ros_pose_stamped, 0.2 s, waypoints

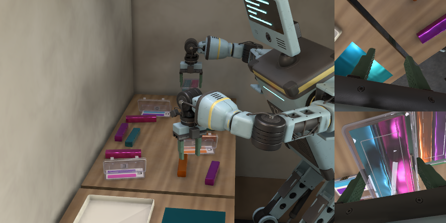R 266 -701 131, -1 1 -100, -92 39 1, 87. L 546 115 159, -1 1 -100, -99 -17 1, 55. Base. Camera 1060 1621 950, -26 -89 -37, -96 28 0
right_pose: {position: {x: 0.2659, y: -0.7008, z: 0.1307}, orientation: {x: 0.550, y: -0.835, z: -0.006, w: 0.001}}
right_gripper: {position: 0.0869}
left_pose: {position: {x: 0.5456, y: 0.1145, z: 0.1587}, orientation: {x: -0.765, y: 0.643, z: 0.005, w: 0.000}}
left_gripper: {position: 0.0547}
base: {forward: 0.0000, left: 0.0000, turn_left: 0.000}

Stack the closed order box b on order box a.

right_pose: {position: {x: 0.2530, y: -0.7218, z: 0.1099}, orientation: {x: 0.552, y: -0.834, z: -0.001, w: 0.006}}
right_gripper: {position: 0.0838}
left_pose: {position: {x: 0.5458, y: 0.1150, z: 0.1586}, orientation: {x: -0.765, y: 0.644, z: 0.007, w: 0.000}}
